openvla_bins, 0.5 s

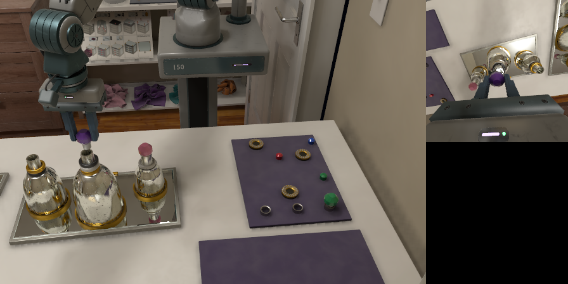R -266 -16 838, 1 77 63, -100 -1 2, 32. Base. Camera 769, 0 -77 -63

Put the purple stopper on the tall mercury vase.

124 146 144 128 127 129 0 128 128 128
